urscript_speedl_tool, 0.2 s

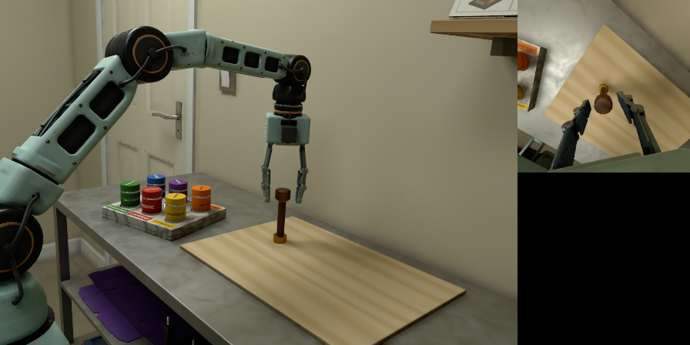R 73 318 1036, 0 100 0, 100 0 4, 61. Base. Camera 450, 1 25 97, 100 -5 0

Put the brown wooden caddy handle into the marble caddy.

speedl(in_tool([0.000, 0.000, 0.089, 0.00, 0.00, 0.00]), a=5)
rq_move(142)
set_base([0.000, 0.000, 0.00])
